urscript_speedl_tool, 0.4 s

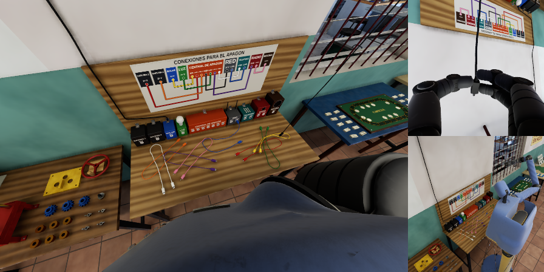R 579 -3 577, -63 34 70, -76 -11 -64, 6, tips 0 -17 158, 15 9 160, -15 15 160. Base. Head -20 54. Camera 884, 0 81 58, 100 1 0

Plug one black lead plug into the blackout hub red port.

speedl(in_tool([-0.001, -0.008, -0.008, 0.02, 0.00, 0.01]), a=5)
rq_move(255)
set_thumb([0.000, -0.007, 0.005])
set_index([0.000, 0.005, 0.005])
set_middle([0.000, 0.005, 0.003])
set_base([0.000, 0.000, 0.002])
set_head([0.00, 0.00])
